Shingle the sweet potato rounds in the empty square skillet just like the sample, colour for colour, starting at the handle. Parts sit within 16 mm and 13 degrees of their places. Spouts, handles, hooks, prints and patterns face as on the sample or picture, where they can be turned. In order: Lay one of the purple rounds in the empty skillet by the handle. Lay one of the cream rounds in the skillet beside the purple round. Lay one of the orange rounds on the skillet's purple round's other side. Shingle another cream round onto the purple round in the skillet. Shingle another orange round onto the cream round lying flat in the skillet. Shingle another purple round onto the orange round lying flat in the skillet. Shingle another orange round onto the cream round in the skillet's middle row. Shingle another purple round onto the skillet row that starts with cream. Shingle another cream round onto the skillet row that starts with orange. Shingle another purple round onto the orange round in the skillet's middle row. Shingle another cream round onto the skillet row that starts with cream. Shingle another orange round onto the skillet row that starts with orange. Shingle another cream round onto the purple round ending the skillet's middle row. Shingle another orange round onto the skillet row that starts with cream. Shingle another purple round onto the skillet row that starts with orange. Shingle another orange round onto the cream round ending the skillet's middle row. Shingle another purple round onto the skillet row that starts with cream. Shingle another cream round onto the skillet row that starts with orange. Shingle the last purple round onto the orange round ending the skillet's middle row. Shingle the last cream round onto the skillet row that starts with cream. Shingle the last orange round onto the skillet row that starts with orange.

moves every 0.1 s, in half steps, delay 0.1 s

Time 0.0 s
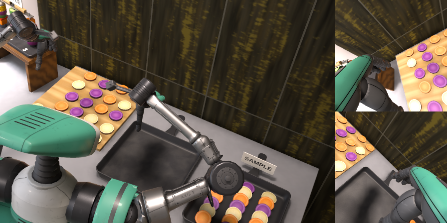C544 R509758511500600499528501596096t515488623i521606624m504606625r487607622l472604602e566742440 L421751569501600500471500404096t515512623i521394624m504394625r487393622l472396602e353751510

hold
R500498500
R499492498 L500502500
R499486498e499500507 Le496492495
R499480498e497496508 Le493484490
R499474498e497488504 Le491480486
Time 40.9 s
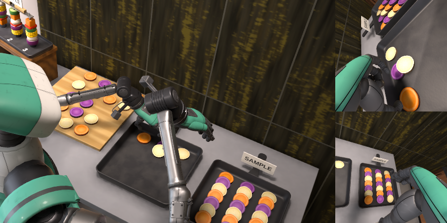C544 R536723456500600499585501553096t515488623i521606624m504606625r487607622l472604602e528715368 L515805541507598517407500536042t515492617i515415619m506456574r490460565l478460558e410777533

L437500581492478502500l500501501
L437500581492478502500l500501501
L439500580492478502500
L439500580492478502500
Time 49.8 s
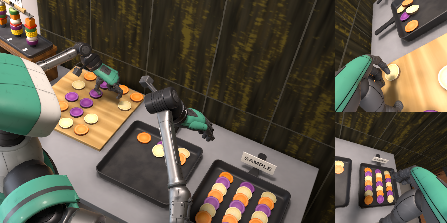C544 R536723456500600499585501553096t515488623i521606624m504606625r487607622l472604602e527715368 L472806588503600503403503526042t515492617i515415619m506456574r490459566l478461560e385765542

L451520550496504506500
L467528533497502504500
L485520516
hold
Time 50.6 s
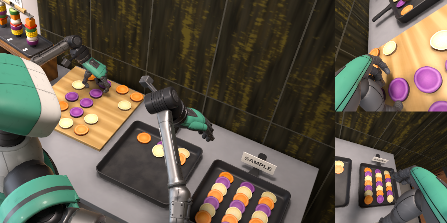C544 R536723456500600499585501553096t515488623i521606624m504606625r487607622l472604602e527715368 L460811600500600500404500528042t515492617i515415619m506456574r490459566l478461560e388763544

L499540498t501492490i501508489
L500528500t500491494i500506496
L500518500t500496499m500500499r500500499l500500499
L500512500t499501501i499500500m500501500r500501500
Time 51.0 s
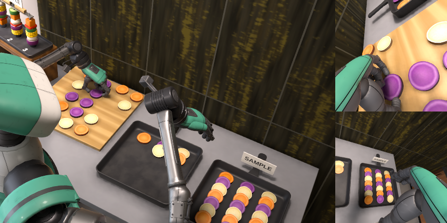C544 R536723456500600499585501553096t515488623i521606624m504606625r487607622l472604602e527715368 L460818599500600500404500528033t516486610i516421611m506456574r490459566l478461560e389765543

Lt499497501i500504498m500500498r500500499
L500510500t500495500i501506498m500500497r500500497l501500497
L500494500m500500497
L501478497t501493499i501506498m500500497r500500497
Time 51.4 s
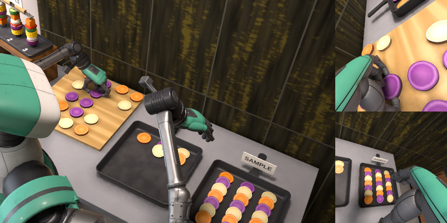C544 R536723455500600499585501553096t515488623i521606624m504606625r487607622l472604602e527715368 L460818599500600500404500528032t515486611i515422611m506456572r490460564l478461558e389765543

L507466492t501493499m500500497r500500497l501499498
L512464483m500500497l501499498
L509478487m500500497r500500497l500499498
L502492495m500500497l500500498
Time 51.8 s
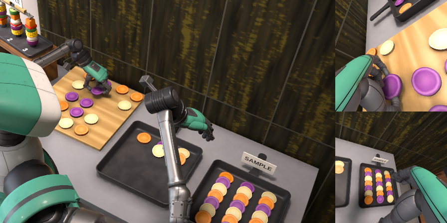C544 R536723456500600499585501553096t515488623i521606624m504606625r487607622l472604602e527715368 L462813598500600500404500528031t516485611i516423610m506457568r490460560l479460555e387764543

Lm500500497r500499497l500500498
hold
L503498496m500499498l500499498
L514488482
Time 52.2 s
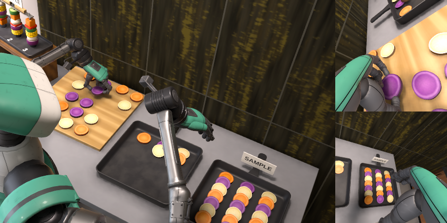C544 R536723456500600499585501553096t515488623i521606624m504606625r487607622l472604602e527715368 L462812597500600500404500528030t516485611i516423610m506457565r491459557l479460552e387764543

L526482466m500499498r499499499
L539482448504500498500
L549488432505500497500
L558492421507500497500
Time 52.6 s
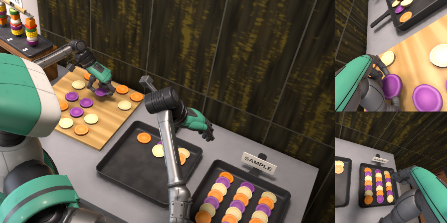C544 R536723456500600499585501553096t515488623i521606624m504606625r487607622l472604602e527715368 L467809590501600501404500528031t516485611i516423610m506455563r490458556l478459551e386765542

L562496417507500497500
L564500416506500495500
L563502414508502494500
L561500415509502496500
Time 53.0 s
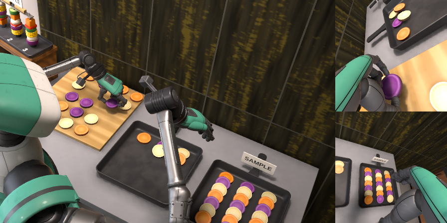C544 R536723456500600499585501553096t515488623i521606624m504606625r487607622l472604602e527715368 L481808573503600507404501528031t516485611i516423610m506455562r490458556l478459551e385769539

L561500415507500497500
L562500417508500494500
L562502417508500494500
L562510417508500494500
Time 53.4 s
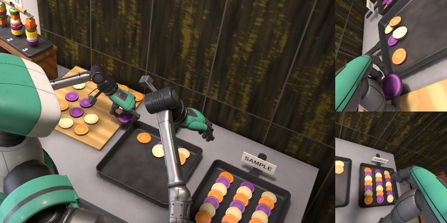C544 R536723456500600499585501553096t515488623i521606624m504606625r487607622l472604602e527715368 L494808555506599513404502529031t516485611i516423610m506455562r490458556l478459551e390774537

L558520421507500497500
L546532438507500497500
L530542457508500494500
L516542477506500495500
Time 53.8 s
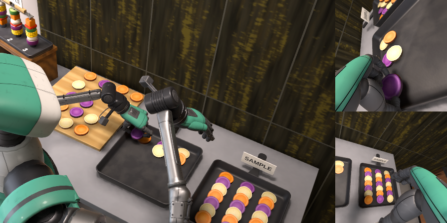C544 R536723456500600499585501553096t515488623i521606624m504606625r487607622l472604602e527715368 L507812539509598519404503529031t516485611i516423610m506455562r490458556l478459551e398780532

L506534490505500497500
L501520497
L499508498
hold
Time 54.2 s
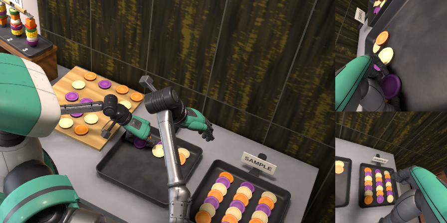C544 R536723456500600499585501553096t515488623i521606624m504606625r487607622l472604602e527715368 L509819536511597523404504529031t515485611i516423610m506455562r490458556l478459551e399782529

Lt501494498r500499499l500499500
hold
hold
Lt500497500i500503500
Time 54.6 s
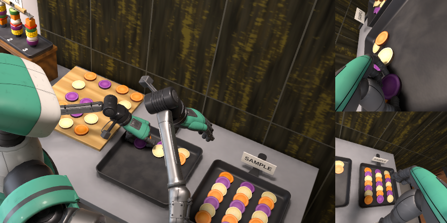C544 R536723456500600499585501553096t515488623i521606624m504606625r487607622l472604602e527715368 L509819536511597523404504529031t515484610i516423610m506455562r490457556l478458551e398782529

L498500501t500500501i500501500r500501500l500501500
L498498501t500501503i500499502
Lt500502504i500499503
L498496501t499501504i500498505
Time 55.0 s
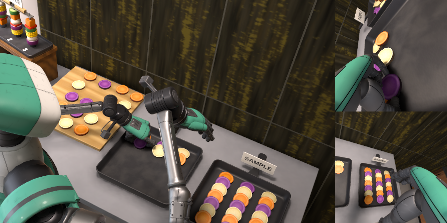C544 R536723456500600499585501553096t515488623i521606624m504606625r487607622l472604602e527715368 L509819536511597523404504529032t515485611i515421610m506455562r490458556l478459551e398782529

L500492500t499502505i500498505
L499490498t500502504i500497505
L499490498t501501502m500500502r500500501l501500501
L497480499500502500500t501503501i500498502m500501506r500501504l501502503
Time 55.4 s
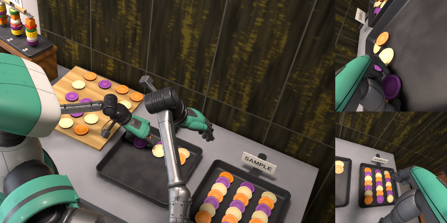C544 R536723456500600499585501553096t515488623i521606624m504606625r487607622l472604602e528715368 L509818535511597523404504529037t514488616i515418617m506455562r490458556l478459551e398782529

L492468502498506501500i500498500m500502507r500499505l501501505
L474456506495514504500t500503500i500498500m500501507r500501506l500501503
L450452511495522507500m500500506l500500502
L421462516493528508500r500501504l500500502
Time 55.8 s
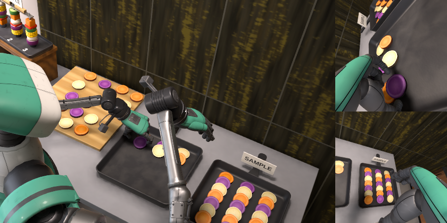C544 R536723456500600499585501553096t515488623i521606624m504606625r487607622l472604602e527715368 L506812536511597521406503534040t515491617i515415618m506457570r490459561l478460555e397780532

L400476519491532509500r500500502
L391488522490534511500m500500501r500500502e421454520
L388496521490536511500r500500502l500500502e424456512
L388500521490536511500e428454508
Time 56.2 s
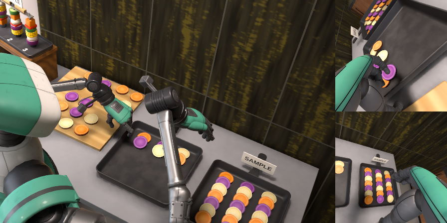C544 R536723456500600499585501553096t515488623i521606624m504606625r487607622l472604602e527715368 L487806540509599513416501554041t515492617i515415618m506457574r490460565l478460557e382770538

L392500521490536511500e437454503
L397504521490534511500l501500501e451462499
L407512518490534511500
L429522514491528509500
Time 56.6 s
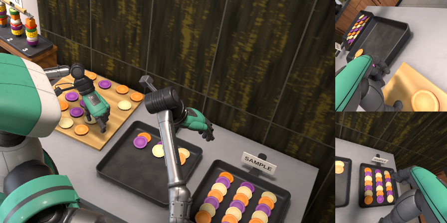C544 R536723456500600499585501553096t515488623i521606624m504606625r487607622l472604602e527715368 L464806544505600505432499574041t515492617i515415618m506457574r490460566l478460559e368761538

L454526511493520508500
L476520505496510506500
hold
hold
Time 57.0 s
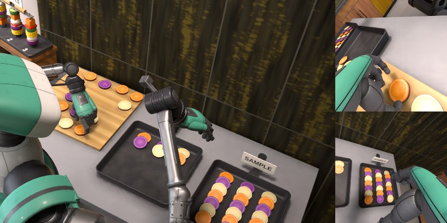C544 R536723456500600499585501553096t515488623i521606624m504606625r487607622l472604602e528715368 L453810546501600500444500583041t515492617i515415618m506457574r490460566l479461559e365760538

hold
L498518501
L499536503t500498497i500502496
L501538502t501492489i501508489
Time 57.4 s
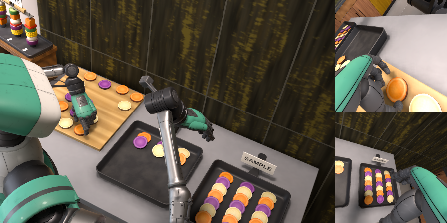C544 R536723456500600499585501553096t515488623i521606624m504606625r487607622l472604602e528715368 L452813546500600500445500583041t515492617i515415618m506457574r490460566l479461559e365760537

L500526500t500492494i500505496
L500518500t500496499i500503500m500500499r500500498l500500499
L500512500i500503503m500500497r500500497l500500498
Lt500496500i500505499l500500497
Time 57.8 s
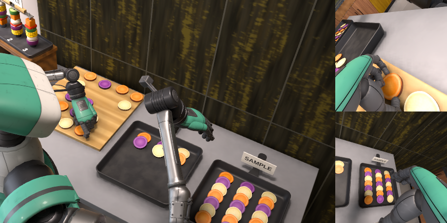C544 R536723456500600499585501553096t515488623i521606624m504606625r487607622l472604602e528715369 L452818546500600500445500583033t516486611i516420612m506457573r490460565l479460559e366762537

L498510501t500494499m500500497r500500497
L498496501i500505499m500500497r500500497l501499498
L502478499t501493499i501506499m500500497r500500497l501499498
L509466496m500500497r500500497l500499498
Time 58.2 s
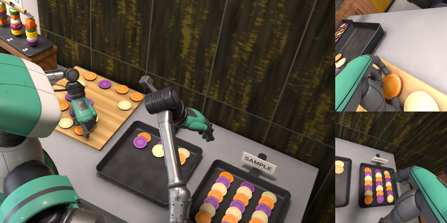C544 R536723456500600499585501553096t515488623i521606624m504606625r487607622l472604602e528715368 L452817546500600500445500583031t515485611i515422611m506457569r490460562l479460556e366762537

L516464492i501506498m500500497r500500497l500500498
L513476494t500494499m500500497l500500498
Lm500500497r500499497l500499498
Ll500499498
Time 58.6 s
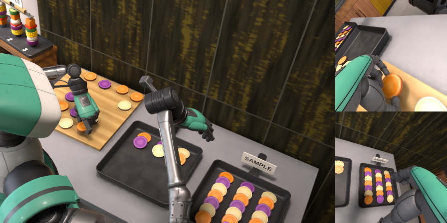C544 R536723455500600499585501553096t515488623i521606624m504606625r487607622l472604602e528715368 L455811545500600500445500583030t516485610i516423611m506457566r490460559l479459553e367761538

Lm500499498
L504498498
L519490493m500499499r499499499
L538484486502498499500
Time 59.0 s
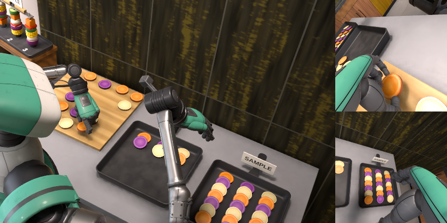C544 R536723456500600499585501553096t515488623i521606624m504606625r487607622l472604602e528715369 L456811545500600500445500583030t515484610i516423610m506456563r490459557l478458551e368761538

L557482479503494496500
L573486472505490496500
L584492466506488495500
L591496463508486494500
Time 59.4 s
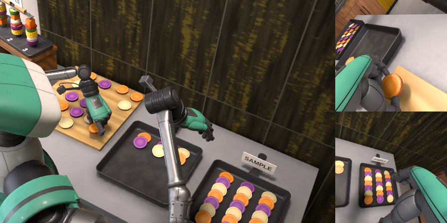C544 R536723456500600499585501553096t515488623i521606624m504606625r487607622l472604602e528715369 L469808540501600502440499580030t515484610i516423610m506455563r490458556l478458551e375764540

L593498462507484492500
L594500464507484492500
L594502464507484492500
L594500464507484492500
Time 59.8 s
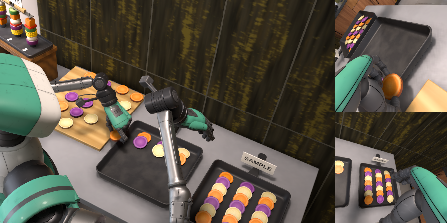C544 R536723456500600499585501553096t515488623i521606624m504606625r487607622l472604602e528715369 L489808532505600508432497573030t515484610i516423610m506455563r490458556l478458551e390772539

L594500464507484492500
L594504464507484492500
L589514464507484492500
L584524466507484492500
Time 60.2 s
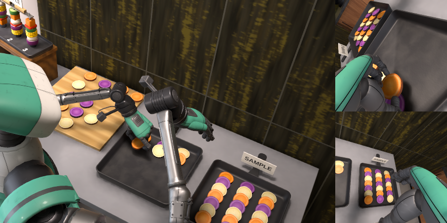C544 R536723456500600499585501553096t515488623i521606624m504606625r487607622l472604602e528715369 L510809524508599514424497565030t515484610i516423610m506455563r490458556l478458551e406776535

L565536473509484491500
L544544481509484491500
L522540490506486495500
L507532497505490496500t500496499i500504499r500499500
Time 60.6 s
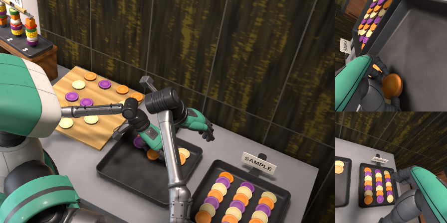C544 R536723456500600499585501553096t515488623i521606624m504606625r487607622l472604602e528715369 L523816519511597521417497555030t515484610i516423610m506455563r490458556l478458551e416780529

L500522500t500499500i500501500
Lt500500501i500500501r500501500
Lt500501502i500499503r500501500
L500500500t500502504i500498504
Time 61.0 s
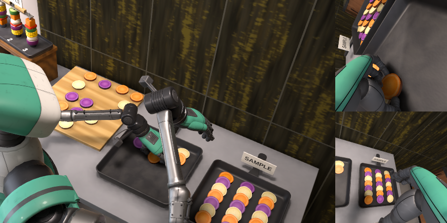C544 R536723456500600499585501553096t515488623i521606624m504606625r487607622l472604602e528715368 L523819519511597522415498553032t515485611i515422611m506455563r490458556l478458551e416782527

L499492498t499501505i500498505
L497488499t499503506i500497506
L497490499t500502504i500498504
Lt501503502i500498502m500501505r500501504l500501501
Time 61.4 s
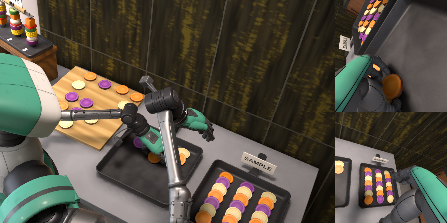C544 R536723456500600499585501553096t515488623i521606624m504606625r487607622l472604602e528715368 L523818519511597522415498553036t514487616i515419617m506455563r490459556l478458551e416782527

Lt501502500i500498500m500502507l501502505
Lt500502499i500497499m500502507r500499505l500501504
L500498500m500500506r500500505l500501503
L500486500500498500500t500501500m500499504r500500504l500500502
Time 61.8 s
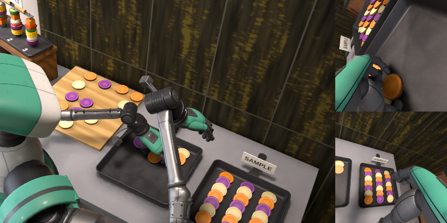C544 R536723456500600499585501553096t515488623i521606624m504606625r487607622l472604602e528715368 L523818519511597522415498553039t515491617i515416618m506458570r490459561l478460555e416782527

L497472504498496501500t500501500i500499500m500499503r500501503
L485460514498494501500r500500502l501500502
L471454527496490500500
L451460546494486501500r500500501l500500502
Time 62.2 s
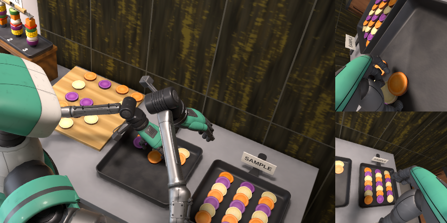C544 R536723456500600499585501553096t515488623i521606624m504606625r487607622l472604602e528715368 L520811521510597522413498549041t515492617i515414618m506457574r490460565l479460558e415780529

L434470561492484502500
L426484567492482502500
L425494569492482502500l501501501
L426498571492484502500
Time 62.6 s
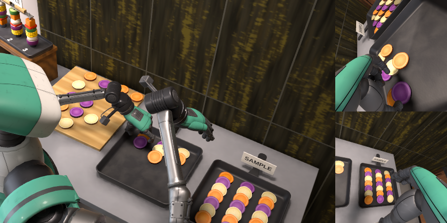C544 R536723456500600499585501553096t515488623i521606624m504606625r487607622l472604602e528715368 L506806534508598517408500538041t515492617i515414618m506457574r490460566l478460559e402778534

L426498571493484503500
L426500571493482503500e432478506
L425500569492482502500
L425500569494484501500
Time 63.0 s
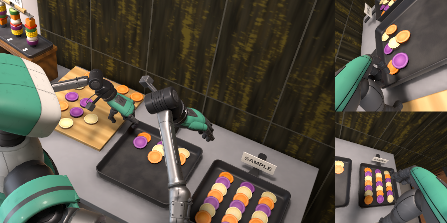C544 R536723456500600499585501553096t515488623i521606624m504606625r487607622l472604602e528715368 L490806549505599512403501526041t515492617i515414618m506457574r490460566l479461560e386773537

L426498571495484503500
L426498571493482503500
L427500570492482502500
L427502570492484502500e463490487
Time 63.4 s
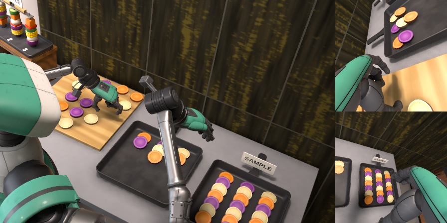C544 R536723456500600499585501553096t515488623i521606624m504606625r487607622l472604602e528715368 L473805565502600508401501513041t515492617i515414618m506457574r490460566l479461560e373766537

L427502570493484503500
L431506564493482503500
L439512558495482503500
L455520544496486502500
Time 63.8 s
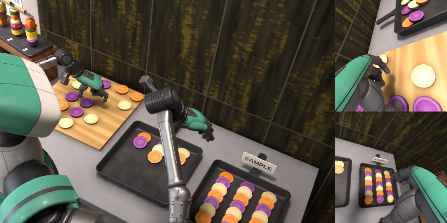C544 R536723456500600499585501553096t515488623i521606624m504606625r487607622l472604602e527715368 L458807579501600502400501500041t515492617i515414618m506457574r490460566l479461560e366765534

L472526529496492502500
L486518513498496501500
hold
hold
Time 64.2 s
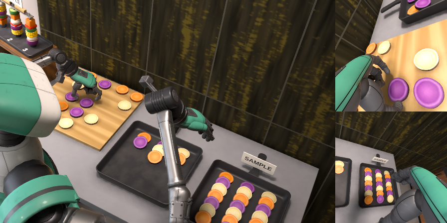C544 R536723456500600499585501553096t515488623i521606624m504606625r487607622l472604602e527715368 L452811584500600500400500494041t515492617i515414618m506457574r490460566l479461560e364766533

hold
hold
hold
L500520500
L499538503t500498497i500503496
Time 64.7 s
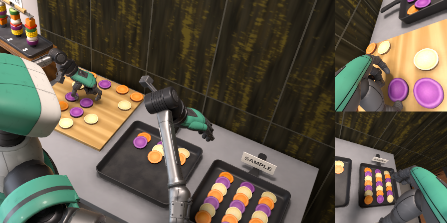C544 R536723456500600499585501553096t515488623i521606624m504606625r487607622l472604602e527715368 L452811584500600500400500494041t515492617i515414618m506457574r490460566l479461560e364766533

L499538503t501492490i501509490
L500526500t501492494i500506497
L499516498t500496499i500503500m500500499r500500499l500499499
L500510500i500502502m500500497r500500497l500500498
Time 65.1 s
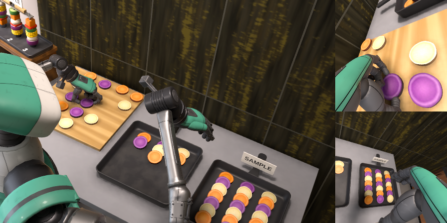C544 R536723456500600499585501553096t515488623i521606624m504606625r487607622l472604602e527715368 L452818585500600500400500494033t516486610i516420612m506457574r490460566l479461560e365768531

L500512500t500496500i501504498l500500497
L500510500t500495499i501505498m500500497r500500497l501500497
L500496500t500493499m500500497r500500497
L501478497t500493499i500506498m500500497r500500497l501499498
